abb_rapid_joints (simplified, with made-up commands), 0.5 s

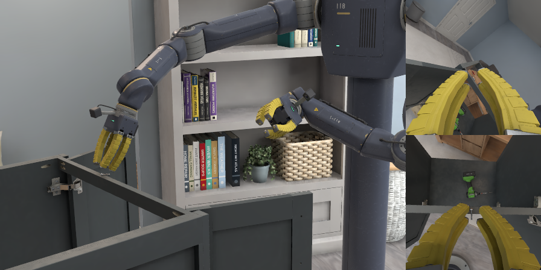R joints 77 29 -96 51 -128 62 27, 857 -347 876, 45 -10 -89, -20 -98 1, 17. L joints 32 9 -68 112 87 118 85, 590 21 996, 96 26 -6, 19 -51 84, 17. Camera 1824 972 1341, -70 -68 -23, -69 72 -3
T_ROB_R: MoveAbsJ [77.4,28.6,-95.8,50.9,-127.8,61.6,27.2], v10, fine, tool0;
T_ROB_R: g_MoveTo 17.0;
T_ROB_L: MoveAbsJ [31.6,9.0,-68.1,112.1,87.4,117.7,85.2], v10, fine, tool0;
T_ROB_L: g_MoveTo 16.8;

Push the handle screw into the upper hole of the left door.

T_ROB_R: MoveAbsJ [76.9,22.7,-95.5,35.5,-113.7,73.6,2.1], v150, fine, tool0;
T_ROB_R: g_MoveTo 16.0;
T_ROB_L: g_MoveTo 15.8;
